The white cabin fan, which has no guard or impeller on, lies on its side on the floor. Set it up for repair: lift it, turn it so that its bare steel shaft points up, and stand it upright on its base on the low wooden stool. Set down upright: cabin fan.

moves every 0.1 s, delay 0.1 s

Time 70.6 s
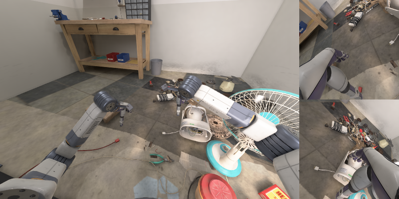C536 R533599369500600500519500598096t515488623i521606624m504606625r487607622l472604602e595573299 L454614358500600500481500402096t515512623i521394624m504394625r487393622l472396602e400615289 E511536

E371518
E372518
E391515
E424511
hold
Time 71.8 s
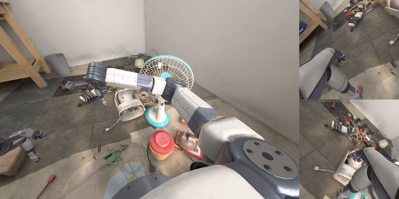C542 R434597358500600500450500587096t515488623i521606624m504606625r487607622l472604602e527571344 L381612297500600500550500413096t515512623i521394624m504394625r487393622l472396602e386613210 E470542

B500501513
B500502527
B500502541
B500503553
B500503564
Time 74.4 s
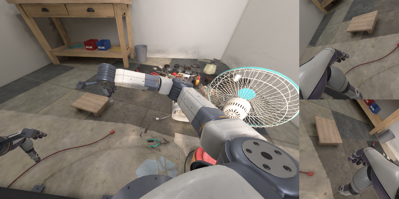C542 R447599365500600503456497590068t515505624i521588626m504589625r488589622l472594608e542572346 L381612297500600500550500413096t515512623i521394624m504394625r487393622l472396602e386613210 E470542

R550510527502508501500t500506500i500499500m500499500r500495500l500492501
R550511527502508500500t501518498i500492499m500496499r500496500l500494500
R550511527503507500500t500502500i500497500m500498500
R550511528503507500500t501515498i500489499m500492499
R551510527503507500500t499493500i500501500m500498500
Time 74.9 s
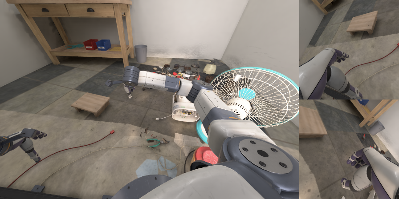C542 R472605379499600507467493594044t515520624i521578625m504580625r488580622l473582609e565575344 L381612297500600500550500413096t515512623i521394624m504394625r487393622l472396602e386613210 E470542

R551511527503508500500
R551511528503508500500
R550511528503507501500
R551510528503507501500
R551511527503507500500
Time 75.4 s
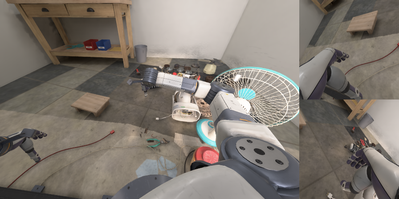C542 R496610392499599512479488597049t514515624i521579625m504579625r488579622l473582609e583574338 L381612297500600500550500413096t515512623i521394624m504394625r487393622l472396602e386613210 E470542

R550511527503508500500
R551512528503508500500
R550511528503507501500
R551511528503507501500
R550511527503507501500
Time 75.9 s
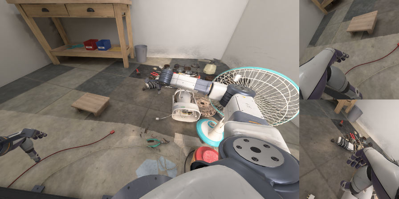C542 R521615406501599517491483598049t514515624i521579625m504579625r488579622l473582609e596572330 L381612297500600500550500413096t515512623i521394624m504394625r487393622l472396602e386613210 E470542

R550511527503507500500
R550512527503507500500
R551512527503507500500
R551512527503507501500
R550512528503507501500
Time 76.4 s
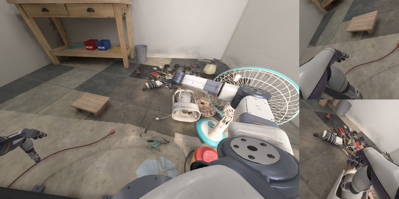C542 R545621419502598521503479598049t514515624i521579625m504579625r488579622l473582609e603570325 L381612297500600500550500413096t515512623i521394624m504394625r487393622l472396602e386613210 E470542

R548512527503507500500
R548513526502507500500
R548515526502506500500
R546516525502505500500
R543519524502503500500
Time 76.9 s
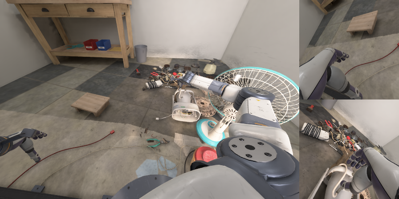C542 R568627432504597524513476596049t514515624i521579625m504579625r488579622l473582609e602572325 L381612297500600500550500413096t515512623i521394624m504394625r487393622l472396602e386613210 E470542

R539520521
R531518517501501500500
R521512511
R510506506
hold
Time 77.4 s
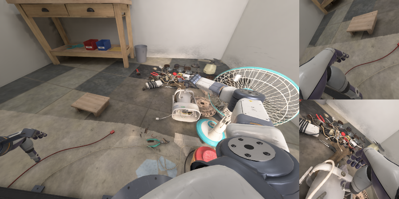C542 R584635441504597525516475595049t514515624i521579625m504579625r488579622l473582609e599575327 L381612297500600500550500413096t515512623i521394624m504394625r487393622l472396602e386613210 E470542

hold
hold
R500503501
R500507502
R500512503
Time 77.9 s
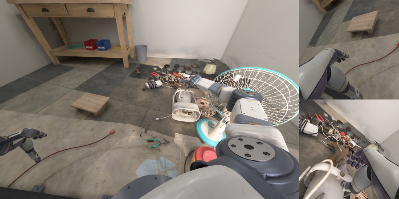C542 R584636441504597525516474595049t514515624i521579625m504579625r488579622l473582609e598575328 L381612297500600500550500413096t515512623i521394624m504394625r487393622l472396602e386613210 E470542

R500515504
R501518504
R501518505
R502518505
R502517505t501505500i500495500m500496500r500495500l500496500
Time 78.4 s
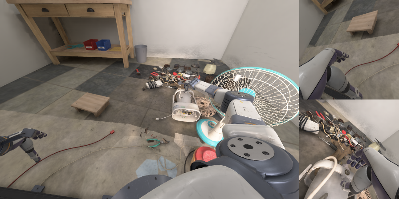C542 R585644444504597525516474595049t514515624i521579625m504579625r488579622l473582609e593579330 L381612297500600500550500413096t515512623i521394624m504394625r487393622l472396602e386613210 E470542

R501515503
R500510503i500495500m500496500r500495500l500496500
R500505502t500503500i500495500m500496500r500495500l500496500
Rt500503500i500496500m500496500r500495500l500496500
Ri500495500m500496500r500495500l500496500
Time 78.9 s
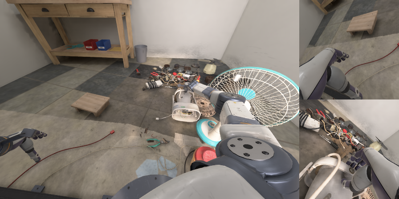C542 R585649445504597525516474595036t515521624i521571625m504572625r488571622l473575609e590582332 L381612297500600500550500413096t515512623i521394624m504394625r487393622l472396602e386613210 E470542

Rt500503500i500496500m500496500r500495500l500496500
Ri500495500m500496500r500495500l500495500
Rt500503500i500495500m500496500r500495500l500495500
Rt500503500i500495500m500496500r500495500l500495500
Rt500503500i500495500m500496500r500495500l500495500
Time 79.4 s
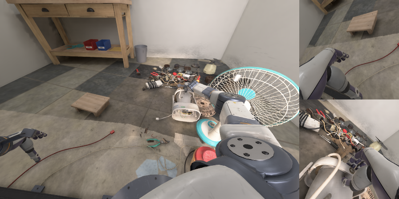C542 R585649445504597525516474595025t515525624i521563625m504566625r488563622l473567609e590582332 L381612297500600500550500413096t515512623i521394624m504394625r487393622l472396602e386613210 E470542

Rt500503500i500495500m500496500r500494500l500495500
Rt500503500i500495500m500496500r500499500l499500500
Rt500504500i500495500m500496500r500501499l500501500
Ri500499500m500496501
Rt500504500m500496500
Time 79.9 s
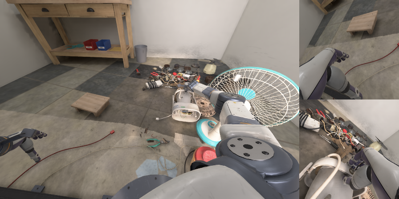C542 R585649445504597525516474595015t516529624i521558626m504559625r487562621l473566609e590582332 L381612297500600500550500413096t515512623i521394624m504394625r487393622l472396602e386613210 E470542

Rt499499500m500495500
Rm500495499
R501498498m500495500
R501495495501500500500t500508498i500495498m500498499l500499500
R501490489t502523493i499487495m500495497r500498499
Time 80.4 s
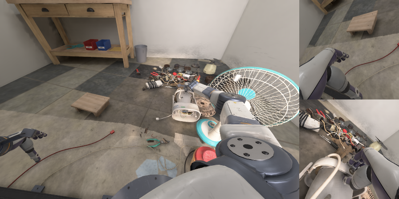C542 R585648444504597526516474595013t515529624i521558626m504555626r487562621l473566609e591581331 L381612297500600500550500413096t515512623i521394624m504394625r487393622l472396602e386613210 E470542

R500484484502500499500t504535485i499481491m501491494r500496499l500498500
R500475481503500499500t504537482i499479490m501489493r501495498l500498499
R499467480504500500500t504537482i498479491m501489494l500498499
R498460478i499481492l500498500
R495457475503500500500r500497499
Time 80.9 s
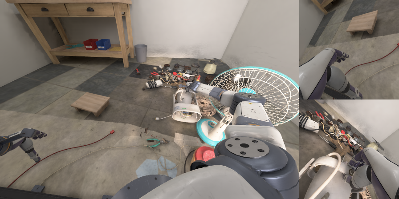C542 R584641434505596529515471594008t516531624i522554624m505554625r488560620l473562609e603575323 L381612297500600500550500413096t515512623i521394624m504394625r487393622l472396602e385613209 E470542

R494455472503500500500t504538481m499490495
R493457469503500500500
R493458465l500498500
R491457461502500500500
R490461458503500500500
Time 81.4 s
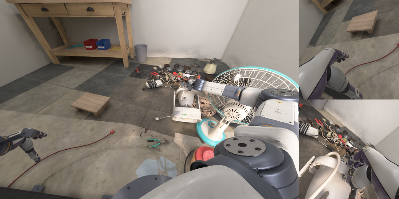C542 R581625419506594533515466593006t516531624i524553624m503552624r488560621l473562609e615561312 L381612297500600500550500413096t515512623i521394624m504394625r487393622l472396602e385613209 E470542

R489465455503500500500
R486465457502500500500
R481460465502500500500
R475455477502499501500
R470449491502497501500
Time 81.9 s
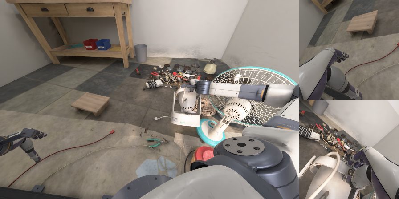C542 R573612401507592537514462591007t517531624i524553624m503552624r488560620l473562609e621550302 L381612297500600500550500413096t515512623i521394624m504394625r487393622l472396602e385613209 E470542

R466447501502494501500
R464448506503491501500
R462450508504490501500l500497499
R461453510505489501500
R458457513505488502500
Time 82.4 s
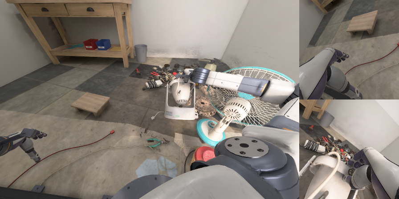C542 R556592404500590543502457590007t517531624i524553624m503552624r488559620l473560609e619554307 L381612297500600500550500413096t515512623i521394624m504394625r487393622l472396602e385613209 E470542

R456460516505488502500
R453465518505488502500
R452470521505489501500e474521532
R452474522505489501500
R452476523505490502500
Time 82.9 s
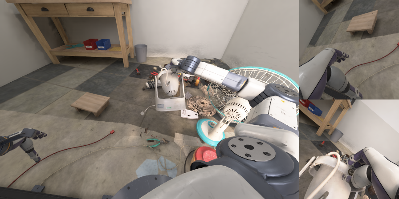C542 R534581414491587548486451586006t517531624i524553624m503551624r488559620l473560609e608564320 L381612297500600500550500413096t515512623i521394624m504394625r487393622l472396602e385613209 E470542

R453479524505490502500
R452482524505490502500
R453484524505490501500
R454484524505491502500
R456485524505491502500
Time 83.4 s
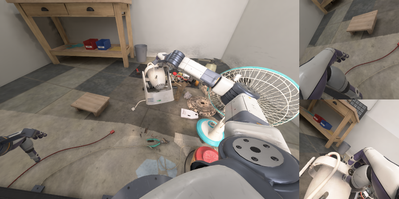C542 R511577427481584551473445579006t517531624i524553624m503551624r488559620l473560609e590571334 L381612297500600500550500413096t515512623i521394624m504394625r487393622l472396602e386613209 E470542

R456484523505491502500
R456484523505491501500
R457484522505492501500
R462484519504492502500
R471485513503494502500
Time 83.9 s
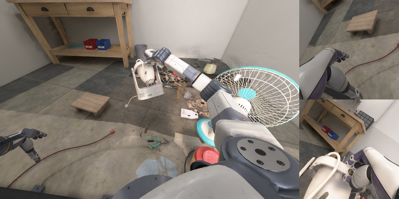C542 R490575439473580553463441572006t518531624i524553624m503551624r488559620l473560609e571572342 L381612297500600500550500413096t515512623i521394624m504394625r487393622l472396602e386613209 E470542

R483485507503496502500
R492487501
hold
hold
hold
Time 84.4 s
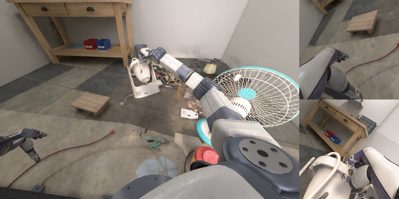C542 R485574442470579554462439569006t518531624i524554625m503551624r488559620l473560609e567572343 L381612297500600500550500413096t515512623i521394624m504394625r487393622l472396602e386613209 E470542

hold
R500487497
R500485497
R500484497
R501484497
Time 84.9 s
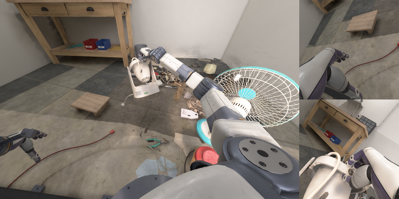C542 R485573442470579554462439569006t518531624i524554625m503551624r488559620l473560609e567571344 L381612297500600500550500413096t515512623i521394624m504394625r487393622l472396602e386613209 E470542

R501486497
hold
hold
hold
hold
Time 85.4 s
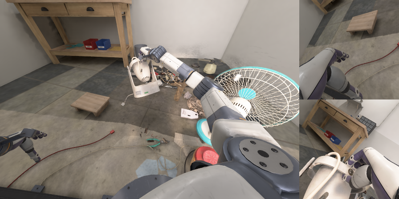C542 R485572442470579554462439569006t518531624i524554625m503551624r488559620l473560609e567571344 L381612297500600500550500413096t515512623i521394624m504394625r487393622l472396602e386613209 E470542

hold
hold
hold
hold
hold
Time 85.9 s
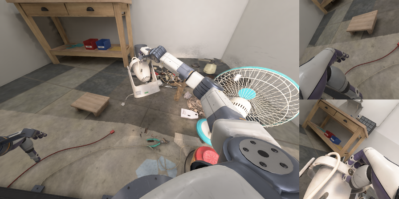C542 R485572442470579554462439569006t518531624i524554625m503551624r488559620l473560609e567571344 L381612297500600500550500413096t515512623i521394624m504394625r487393622l472396602e386613209 E470542

hold
hold
hold
B501501500
B503504500
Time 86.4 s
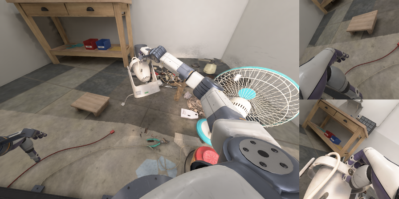C542 R485572442470579554462439569006t518531624i524554625m503551624r488559620l473560609e567571344 L381612297500600500550500413096t515512623i521394624m504394625r487393622l472396602e386613209 E470542

B507510499
B512516499
B517523499
B521529499
B525535498
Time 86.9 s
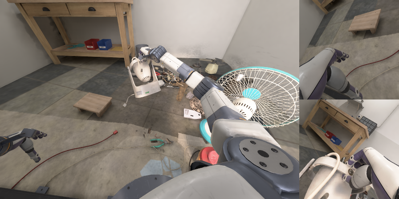C542 R485572442470579554461439569006t518531624i524554625m503551624r488559620l473560609e567571344 L381612297500600500550500413096t515512623i521394624m504394625r487393622l472396602e386613209 E470542

B528540497
B531545497
B534548497
B538553497
B540556497
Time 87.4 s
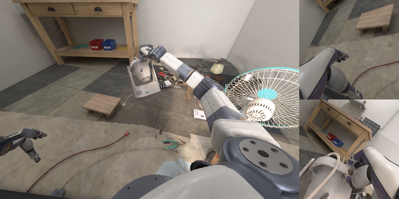C542 R485573442470579553461439569006t518531624i524554625m503551624r488559620l473560609e570571343 L381612297500600500550500413096t515512623i521394624m504394625r487393622l472396602e389613209 E470542

B540558497
B542560497
B543562497
B543564496
B543563496
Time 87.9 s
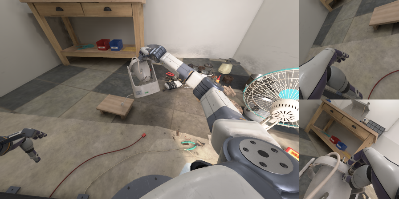C542 R485573442470579553462439569006t518531624i524554625m503551624r488559620l473560609e567571344 L381612297500600500550500413096t515512623i521394624m504394625r487393622l472396602e386613209 E470542

B543562496
B541561497
B539558497
B538556497
B535553497
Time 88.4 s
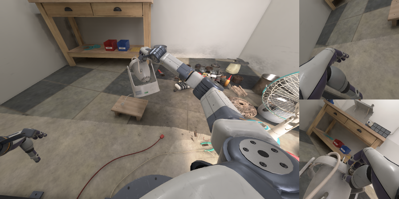C542 R485573442470579554462439569006t518531624i524554625m503551624r488559620l472560609e567571343 L381612297500600500550500413096t515512623i521394624m504394625r487393622l472396602e386613209 E470542

B533551497
B530545498
B527540498
B523535498
B519530498
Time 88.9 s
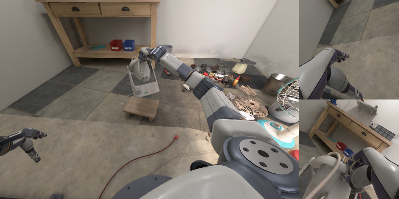C542 R485573442470579554462439569006t518531624i524554625m503551624r488559620l472560609e567571344 L381612297500600500550500413096t515512623i521394624m504394625r487393622l472396602e386613209 E470542

B516524499
B511517499
B507511499
hold
hold
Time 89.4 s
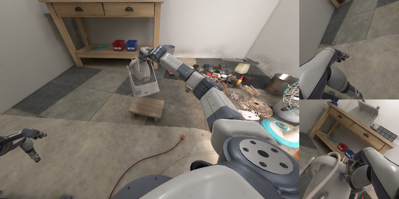C542 R485572442470579554462439569006t518531624i524554625m503551624r488559620l472560609e567571344 L381612297500600500550500413096t515512623i521394624m504394625r487393622l472396602e386613209 E470542

hold
hold
hold
hold
R501491497500500500500
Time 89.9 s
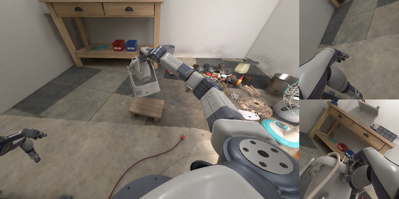C542 R485573442470579554462439569006t518531624i524554625m503551624r488559620l472560609e567571344 L381612297500600500550500413096t515512623i521394624m504394625r487393622l472396602e386613209 E470542

hold
hold
hold
hold
hold
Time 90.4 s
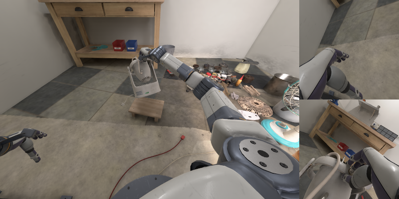C542 R485573442471580553461439569006t518531624i524554625m503551624r488559620l472560609e567571344 L381612297500600500550500413096t515512623i521394624m504394625r487393622l472396602e386613209 E470542

hold
hold
hold
hold
hold
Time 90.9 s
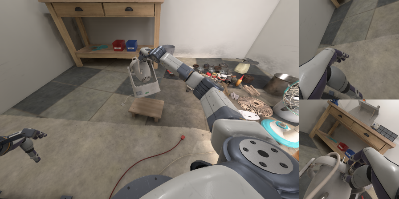C542 R485573442471579553461439569006t518531624i524554625m503551624r488559620l472560609e567571344 L381612297500600500550500413096t515512623i521394624m504394625r487393622l472396602e386613209 E470542

hold
hold
hold
hold
hold
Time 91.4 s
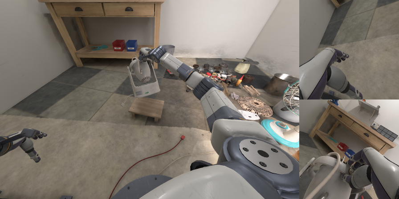C542 R485573442471579553461439569006t518531624i524554625m503551624r488559620l472560609e567571344 L381612297500600500550500413096t515512623i521394624m504394625r487393622l472396602e386613209 E470542

hold
hold
hold
R500493497
R498497497
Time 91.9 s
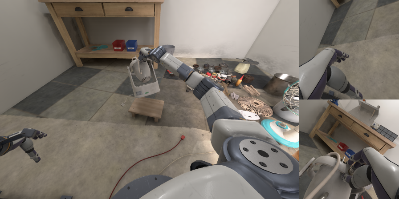C542 R485573442471579553461439569006t518531624i524554625m503551624r488559620l472560609e567571344 L381612297500600500550500413096t515512623i521394624m504394625r487393622l472396602e386613209 E470542

R496504496
R494508495
R494511494501500501500
R493512495
R494511495
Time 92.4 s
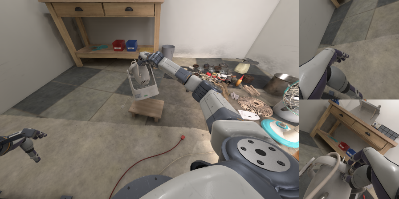C542 R483582440470579553462439569006t518531624i524554625m503551624r488559620l472560609e566576343 L381612297500600500550500413096t515512623i521394624m504394625r487393622l472396602e386613209 E470542

R495511496
R497511496
R499511496
R502509492503500502500
R505506488506499503500
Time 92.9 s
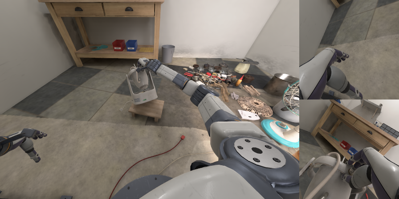C542 R481592439470579554462438569006t518531624i524554625m503551624r488559620l472560609e566581341 L381612297500600500550500413096t515512623i521394624m504394625r487393622l472396602e386613209 E470542

R507502484507499504500e512529486
R506499483507498504500e505538483
R503499481507498504500e491553477
R509502482508499505500e483564467
R516508477511500507500e481571456
